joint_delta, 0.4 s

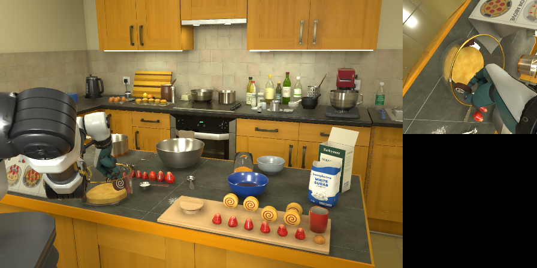R joints 47 -7 62 -12 -88 -56, 617 -230 89, -3 -60 -80, 62 61 -49, 1, tips 16 36 124, 16 60 125, 7 45 63, -10 43 56, -22 42 50. Torso joints 446. Base. Camera -592 -362 557, 96 -14 -25, -15 -99 -1

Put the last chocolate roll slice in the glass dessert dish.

R479504475502547505499t501508497i501491496r500500500l500500500 B500500500
